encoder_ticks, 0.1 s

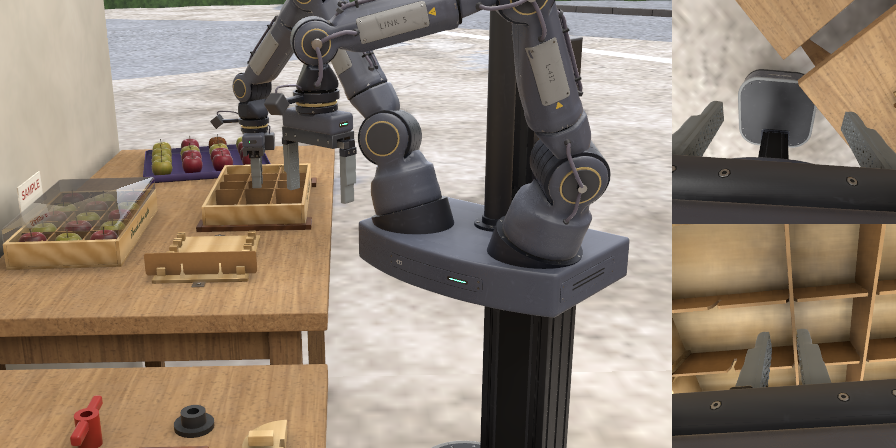R joints 62 11 -24 105 4 45 -43, 97 -590 72, 0 0 -100, -71 -70 0, 23. L joints -39 34 -4 81 -14 77 39, 445 -8 233, 0 0 -100, 0 -100 0, 110. Torso joints 522. Base. Camera 1301 898 578, -67 -68 -31, -71 71 -3
2759,2169,1770,3245,2096,2561,1562,23,1609,2438,1998,2965,1886,2927,2495,110,522,0,0,2048

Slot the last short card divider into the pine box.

2674,2112,1785,3282,2017,2581,1698,23,1609,2439,1998,2964,1886,2928,2495,110,522,0,0,2048
